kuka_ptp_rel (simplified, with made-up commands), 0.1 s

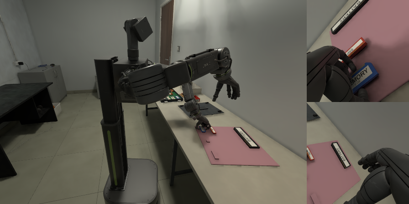R joints 134 70 -116 114 98 -63 18, 491 -266 339, 0 0 -100, 90 44 0, 81, tips 13 -10 103, 18 89 104, 3 90 105, -11 90 102, -24 88 86. L joints 83 7 -118 90 40 -66 107, 516 -40 8, 0 0 -100, -100 -1 0, 23, tips 13 -15 91, 13 -64 92, 6 -36 62, -8 -33 55, -18 -33 50. Torso joints 724. Base. Camera 201 -850 572, -3 91 -41, 100 4 1

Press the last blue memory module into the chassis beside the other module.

L: GRIP(19.2)
L: SET_thumb({thumb_x 1.1, thumb_y -5.2, thumb_z 0.0})
L: SET_index({index_x 1.5, index_y 5.0, index_z 0.1})
